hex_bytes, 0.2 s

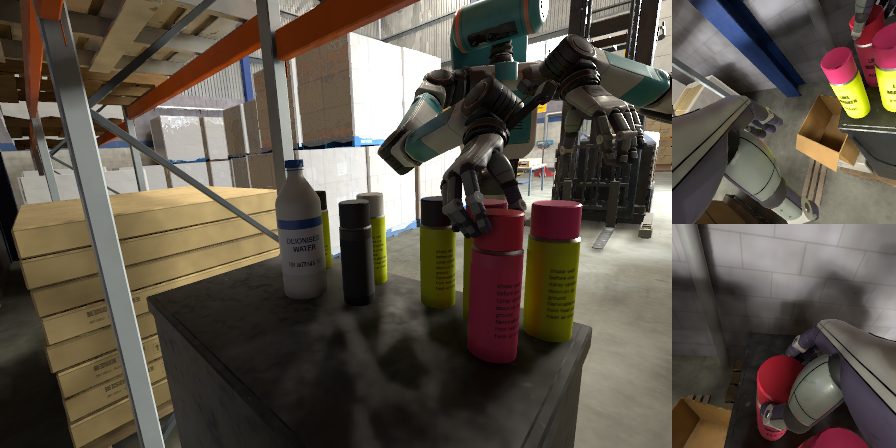R 210 99 411, 20 87 -46, -91 0 -40, 53, tips 15 13 122, 21 81 123, 4 82 123, -12 78 120, -28 80 107. L 463 38 593, 0 100 0, 2 0 100, 93, tips 15 10 122, 21 -103 119, 4 -105 123, -13 -106 119, -28 -101 98. Camera 294, -1 21 98, 100 7 0

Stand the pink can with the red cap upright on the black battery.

8427FE79D8008008009788018387D98097C07E98077B27EE8007BE8007FF7C080C8007FE804800800800000800800800800800800800800800800800800800800800
